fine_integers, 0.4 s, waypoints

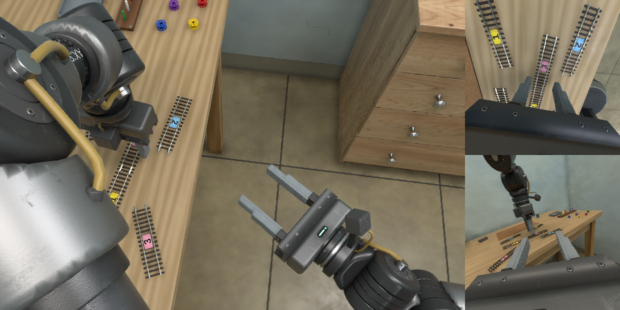R 438 351 873, 50 87 0, 87 -50 0, 54. L 489 581 815, 0 0 -100, -6 -100 0, 43. Camera 215 351 1445, 42 8 -90, 21 -98 1
43847,35059,87345,-15838,-9191,-15843,5354,48869,58114,81540,-31384,995,23,4266

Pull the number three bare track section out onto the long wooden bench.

43835,35062,87346,-15837,-9190,-15843,5354,48832,58587,78878,-31387,978,24,4266
